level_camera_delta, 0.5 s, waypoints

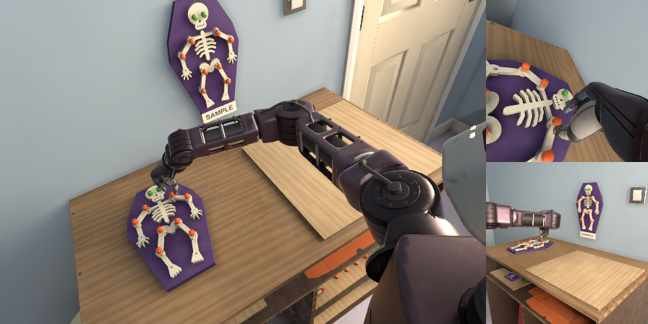R -289 583 518, 0 100 0, -92 0 38, 15, tips 13 20 105, 13 58 106, 6 37 62, -9 34 55, -18 33 50. Base. Camera 640, -9 69 72, 99 13 0

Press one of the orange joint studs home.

R499482501500500500499t500500500i500500500m500500500l499500499 B500500500
